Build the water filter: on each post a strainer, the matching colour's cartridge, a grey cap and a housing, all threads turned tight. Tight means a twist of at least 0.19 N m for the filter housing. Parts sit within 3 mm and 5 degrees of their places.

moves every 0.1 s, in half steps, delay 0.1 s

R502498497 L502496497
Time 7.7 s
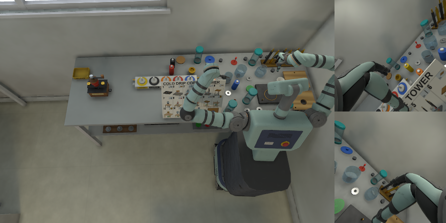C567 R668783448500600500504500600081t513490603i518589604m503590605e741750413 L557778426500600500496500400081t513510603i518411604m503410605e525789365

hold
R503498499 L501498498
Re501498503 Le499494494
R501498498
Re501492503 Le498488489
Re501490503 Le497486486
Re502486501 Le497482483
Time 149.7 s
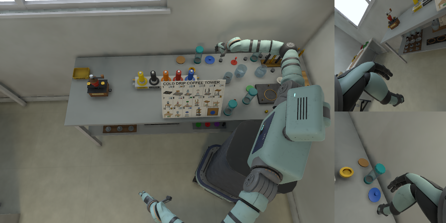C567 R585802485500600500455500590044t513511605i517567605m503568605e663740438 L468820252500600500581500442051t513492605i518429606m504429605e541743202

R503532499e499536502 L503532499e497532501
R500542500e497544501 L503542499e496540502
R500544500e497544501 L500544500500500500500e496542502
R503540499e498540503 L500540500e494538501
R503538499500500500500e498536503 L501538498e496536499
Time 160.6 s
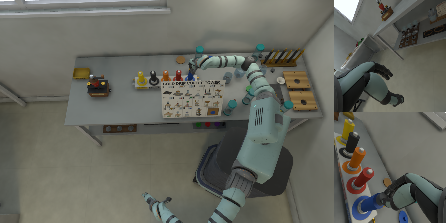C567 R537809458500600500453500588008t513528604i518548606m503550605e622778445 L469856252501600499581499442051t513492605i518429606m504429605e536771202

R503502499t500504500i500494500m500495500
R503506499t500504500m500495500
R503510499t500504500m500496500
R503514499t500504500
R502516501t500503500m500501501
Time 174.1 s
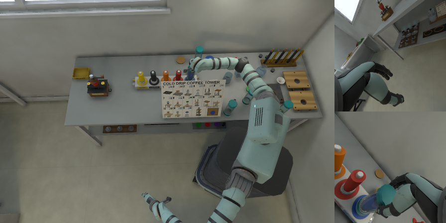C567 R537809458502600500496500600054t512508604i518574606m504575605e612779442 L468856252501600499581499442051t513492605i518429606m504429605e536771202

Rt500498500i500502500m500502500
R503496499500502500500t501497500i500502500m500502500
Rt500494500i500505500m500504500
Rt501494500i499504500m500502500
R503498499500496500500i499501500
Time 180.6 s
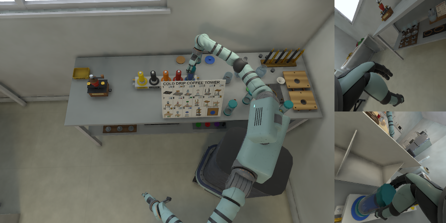C567 R537810459498600498446497416059t513504605i518575606m503575605e610779442 L468856252501600499581499442051t513492605i518429606m504429605e536771202

Rt500503500i500502500m500495500
Rt500502500i500499500m500499500
Rt500508500i500494500m501499500
R504498501500504500500t500514499i500490500m501496499
R503498499500526500500t501514499i500490500m501494499
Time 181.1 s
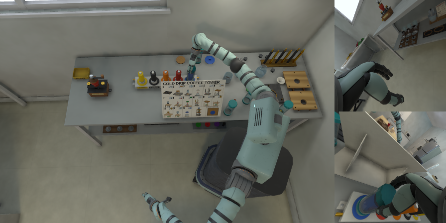C567 R538810459500600500454500411055t513507605i517575605m503574606e604777440 L469856252501600499581499442051t513492605i518429606m504429605e536771202

R504498498500552500500t501514499i500489500m500493499
R506498499500576500500
R506498499500594500500
R504498498500600500500
R504498498500600500500
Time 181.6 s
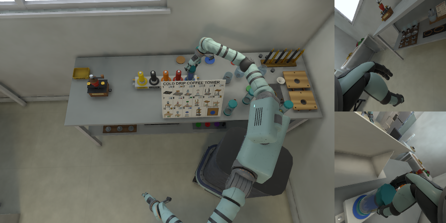C567 R538810458501600500410501457053t512508605i518574606m503573605e621781444 L469856252501600499581499442051t513492605i518429606m504429605e536771202

R504498498501600503500t503514498e549484506
R502498497501600503500
R502498497500602500500
R501498498500602500500
R501498498500600500500
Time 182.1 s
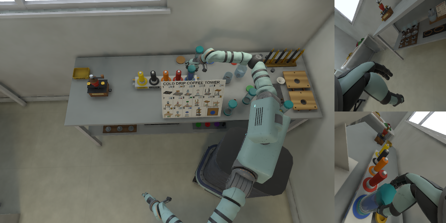C567 R538810458501600500413501550053t513508604i518574606m503573605e632776446 L469856252501600499581499442051t513492605i518429606m504429605e536771202

R499498497500602500500
R499498497502602501500
R500498500502598501500t501511500i499492500m500495500
R500496500501584498500t501504500i500497500m500498500
R500496500501566498500t501500500i500501500m500501500
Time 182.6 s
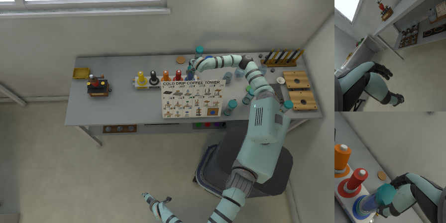C567 R537810458499600500489500599053t513508605i518574606m503573605e617774444 L468856252501600499581499442051t513492605i518429606m504429605e536771202

R500496500501536498500t500499500i500502500m500502500
R503496499500512500500t500499500i500502500m500502500
Rt501498500i500503500m500503500
Rt501494500i500505500m500505500
R502498501500498500500t500494500i500504500m500503500
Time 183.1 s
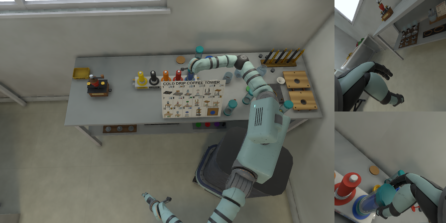C567 R537810458500600500512500599059t513505604i518577606m503576605e609771443 L469856252501600499581499442051t513492605i518429606m504429605e536771202

R501498498500480500500i500501500
R503498499500454500500i500498500
R504498501500428500500
R507498500500410500500
R507496500500402500500
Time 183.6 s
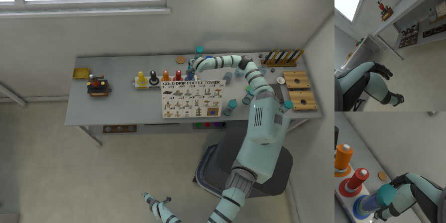C567 R537810458500600500471500596066t513500604i518578606m503579605e616774444 L468856252501600499581499442051t513492605i518429606m504429605e536771202

R504496501499398502500
R503498502499398502500
R503498502499400502500e532514499
R503496502499400502500
R503496502499400502500
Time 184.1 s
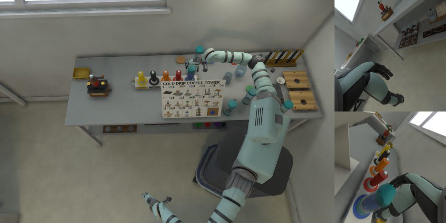C567 R538810458501600500408500539066t513500604i518578606m503579605e632776446 L469856252501600499581499442051t513492605i518429606m504429605e536771202

R502498501500400500500
R502498501500398500500
R502496501500398500500
R500496500500400500500t500502500m501498500
R500496500502412501500t500505500i500494500m501495500
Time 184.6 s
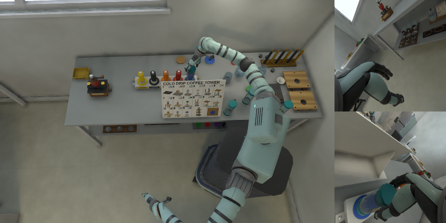C567 R538810459500600499421500439066t513500604i518578606m503579605e621780444 L469856252501600499581499442051t513492605i518429606m504429605e536771202

R501496498502430501500i500491500
R503496499503458499500t500505500i500496500m500495500
Rt500505500i500502500m500495500
R507496500501498498500t500505500i500503500m500495500
Ri500497500m500499500
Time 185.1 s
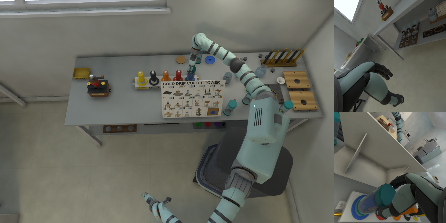C567 R537810459499600500455500411056t513506604i518575606m504573605e605776440 L468856252501600499581499442051t513492605i518429606m504429605e536771202

R504498501t501509500i500492500m500497499
R503498499500502500500t501514499i499488500m500494499
R503498499500522500500i499490500m500493499
R504498501500548500500t501515498i499489499m500493499
R506498499500572500500t501515499
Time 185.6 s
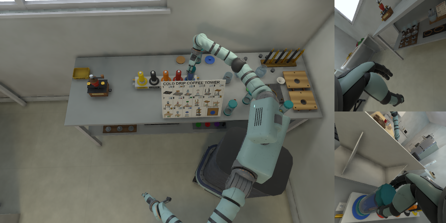C567 R537810459500600500449500414053t513508604i518573606m503573605e607777441 L468856252501600499581499442051t513492605i518429606m504429605e536771202

R506498499500592500500m501493499
R506498499500600500500t502515499
R504498498500602500500e571496508
R504498498501602503500
R502498497501602503500
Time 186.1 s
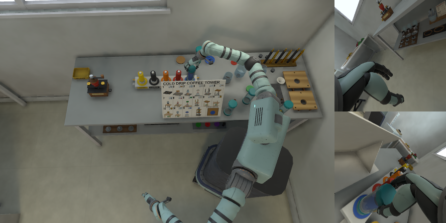C567 R538810458501600500402501481053t512508605i518574605m503573605e629779445 L469856252501600499581499442051t513492605i518429606m504429605e536771202

R502498497499602502500
R502498497499602502500
R501498498500602500500
R499498497502602501500
R499498497502602501500
